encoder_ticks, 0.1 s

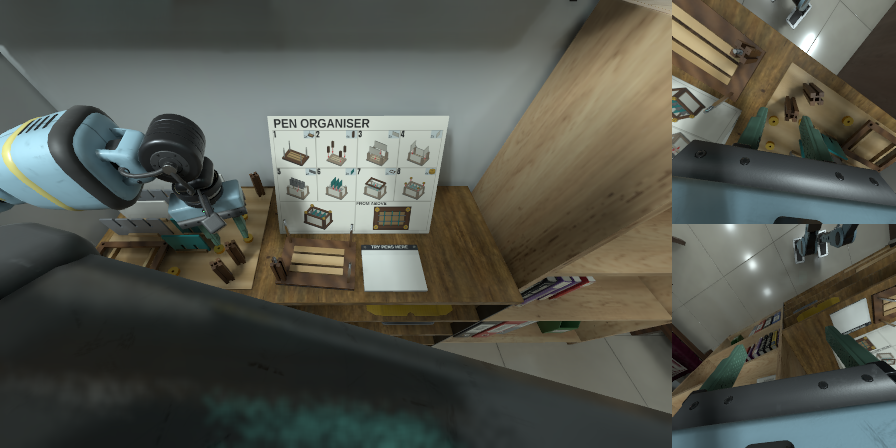R joints 17 120 29 130 -50 90 -132, 289 -320 359, 0 0 -100, 0 100 0, 110. L joints 95 71 -80 133 -94 91 -85, 344 303 142, -1 0 -100, -56 83 1, 46. Torso joints 472. Base. Head 15 53. Camera 140 19 543, 58 15 -80, 26 -97 0
2245,3412,2376,3528,1482,3067,545,110,3131,2856,1133,3557,977,3088,1083,46,472,0,0,2048,2217,2655

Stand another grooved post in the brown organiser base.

2245,3412,2376,3528,1482,3068,545,110,3110,2890,1129,3542,959,3066,1092,46,472,0,0,2048,2217,2655
